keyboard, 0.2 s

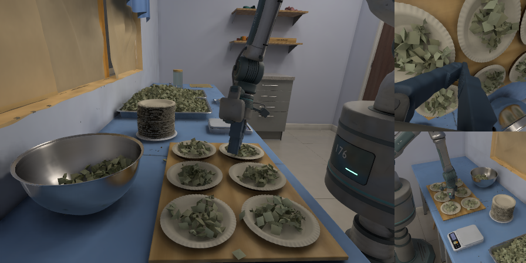R 123 282 635, -14 95 -27, -45 -31 -84, 0. Base. Camera 342, 1 33 94, 100 -3 0

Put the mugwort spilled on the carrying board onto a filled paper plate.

> d1 f14 s1
